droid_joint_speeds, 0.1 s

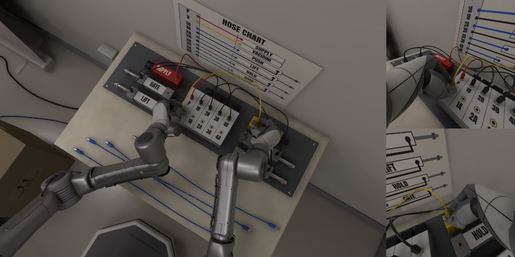R joints 43 12 -17 68 2 -55 84, 872 -165 83, 44 50 -75, 76 -65 1, 0, tips 17 39 134, 17 61 136, 7 49 68, -11 47 60. L joints 37 12 -37 86 -13 -78 115, 775 88 78, 54 -38 -75, -58 -82 -1, 0, tips 17 -40 133, 17 -62 135, 7 -49 68, -11 -46 61. Torso joints 790. Base. Camera 529 -104 1087, 20 12 -97, 51 -86 0

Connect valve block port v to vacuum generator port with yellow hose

[0.01, -0.02, 0.00, -0.13, -0.01, 0.11, 0.01, 0.99, 0.000, 0.000, 0.000, 0.002, -0.010, -0.010, 0.000, 0.000, 0.000, 0.000, 0.000, 0.000, -0.01, -0.02, -0.01, -0.09, -0.02, 0.09, 0.03, 1.00, 0.000, 0.000, 0.000, 0.000, 0.000, 0.000, 0.000, 0.000, 0.000, 0.000, 0.000, 0.000, -0.001, 0.000, 0.000, 0.00]
